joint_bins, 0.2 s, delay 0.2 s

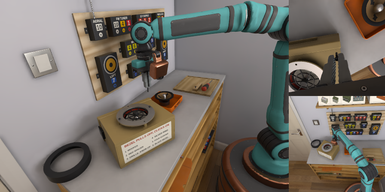R joints -22 6 87 0 88 -128, 672 242 1023, 0 0 -100, -50 -87 0, 7. Camera 377 824 1301, 43 -78 -46, -90 -43 -10

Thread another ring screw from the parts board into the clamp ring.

121 138 114 128 132 94 1
